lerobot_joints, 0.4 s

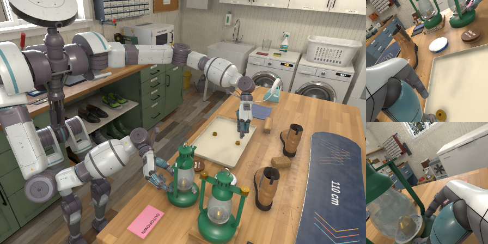R joints 47 8 -59 106 -37 -96 140, 697 99 54, 81 32 -49, 36 -93 0, 32, tips 28 22 153, 26 95 155, 9 54 91. L joints 99 72 -90 70 123 -58 -61, 721 601 84, 0 0 -100, -67 74 1, 21, tips 21 -29 153, 22 -88 154, 9 -54 93. Torso joints 509. Base. Camera 1193 -442 772, -56 66 -50, 75 66 4
{"right_j1.pos": 47.0, "right_j2.pos": 8.0, "right_j3.pos": -59.1, "right_j4.pos": 106.2, "right_j5.pos": -37.3, "right_j6.pos": -95.7, "right_j7.pos": 139.7, "right_grip.pos": 27, "right_thumb_x.pos": 27.9, "right_thumb_y.pos": 22.1, "right_thumb_z.pos": 153.2, "right_index_x.pos": 25.9, "right_index_y.pos": 94.5, "right_index_z.pos": 155.2, "right_middle_x.pos": 8.7, "right_middle_y.pos": 54.4, "right_middle_z.pos": 90.7, "left_j1.pos": 98.8, "left_j2.pos": 71.6, "left_j3.pos": -90.4, "left_j4.pos": 70.3, "left_j5.pos": 122.6, "left_j6.pos": -58.0, "left_j7.pos": -61.1, "left_grip.pos": 18, "left_thumb_x.pos": 21.3, "left_thumb_y.pos": -29.5, "left_thumb_z.pos": 153.0, "left_index_x.pos": 22.2, "left_index_y.pos": -88.1, "left_index_z.pos": 154.4, "left_middle_x.pos": 8.6, "left_middle_y.pos": -54.2, "left_middle_z.pos": 92.8, "t1.pos": 509.1, "forward.pos": 0.0, "left.pos": 0.0, "turn_left.pos": 0.0}

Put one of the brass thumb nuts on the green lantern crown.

{"right_j1.pos": 46.8, "right_j2.pos": 7.8, "right_j3.pos": -58.7, "right_j4.pos": 105.4, "right_j5.pos": -36.1, "right_j6.pos": -95.5, "right_j7.pos": 139.7, "right_grip.pos": 27, "right_thumb_x.pos": 21.0, "right_thumb_y.pos": 21.6, "right_thumb_z.pos": 153.1, "right_index_x.pos": 21.9, "right_index_y.pos": 94.5, "right_index_z.pos": 155.0, "right_middle_x.pos": 8.7, "right_middle_y.pos": 54.4, "right_middle_z.pos": 90.5, "left_j1.pos": 96.6, "left_j2.pos": 70.3, "left_j3.pos": -92.6, "left_j4.pos": 68.4, "left_j5.pos": 125.3, "left_j6.pos": -54.8, "left_j7.pos": -64.4, "left_grip.pos": 12, "left_thumb_x.pos": 22.4, "left_thumb_y.pos": -37.5, "left_thumb_z.pos": 151.7, "left_index_x.pos": 23.4, "left_index_y.pos": -79.5, "left_index_z.pos": 153.7, "left_middle_x.pos": 8.6, "left_middle_y.pos": -54.2, "left_middle_z.pos": 90.8, "t1.pos": 508.0, "forward.pos": 0.0, "left.pos": 0.0, "turn_left.pos": 0.0}
